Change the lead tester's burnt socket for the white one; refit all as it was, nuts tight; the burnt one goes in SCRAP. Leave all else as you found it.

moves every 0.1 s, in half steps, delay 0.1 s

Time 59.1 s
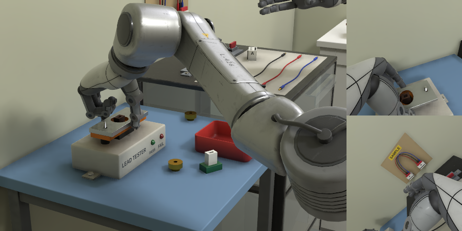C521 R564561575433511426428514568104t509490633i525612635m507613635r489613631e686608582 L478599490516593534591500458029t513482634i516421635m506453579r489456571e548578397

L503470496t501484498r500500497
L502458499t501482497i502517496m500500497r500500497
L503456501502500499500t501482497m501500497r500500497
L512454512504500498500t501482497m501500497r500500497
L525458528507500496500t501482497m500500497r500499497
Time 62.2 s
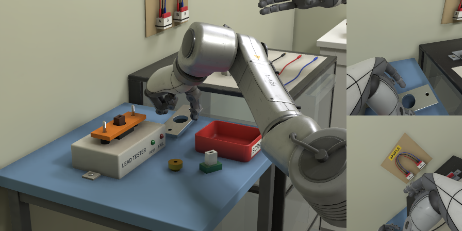C521 R564561575433511426428514568104t509490633i525612635m507613635r489613631e686608582 L502605523520588543591499458037t513486634i516413635m507453572r489455564e555590415

L455454435489500505500m500500507r500501506e472456465
L449460427489500505500t500499500m500500506r500501505
L447464424491500504500m500501505r500501505
L447472424491500504500r500501503
L446476422491500504500
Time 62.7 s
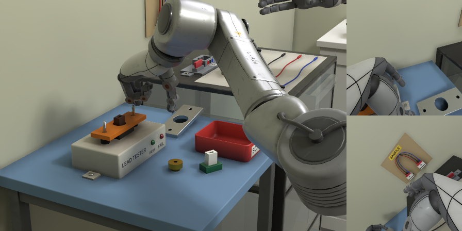C521 R564561575433511426428514568104t509490633i525612635m507613635r489613631e686608582 L488597504516592536591500459036t513486634i516413635m507453580r489456571e549580405

L445482425489500505500
L450492431489500505500
L463504447489500505500
L478514464491500504500
L489518483493500504500
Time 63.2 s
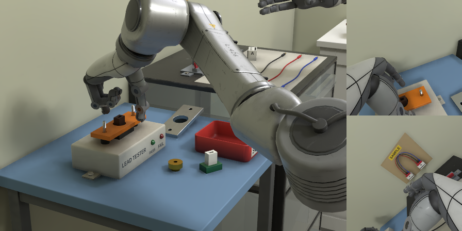C521 R564561575433511426428514568104t509490633i525612635m507613635r489613631e686608582 L478597491513595528591500458036t513486634i516413635m507453580r489457571e547575398

L497518495
L502514499
L504512498
hold
L502502499
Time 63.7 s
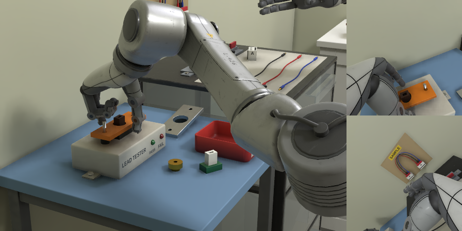C521 R564561575433511426428514568104t509490633i525612635m507613635r489613631e686608582 L478601490512596526591500458036t513486634i516413635m507453580r489457571e548577398

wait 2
Li500502500
L501496497503502501500t501497500i500505500
Lt501494500i500509500
L501498497500500500500t502491500i500510500
L502498499t502491500i500506500
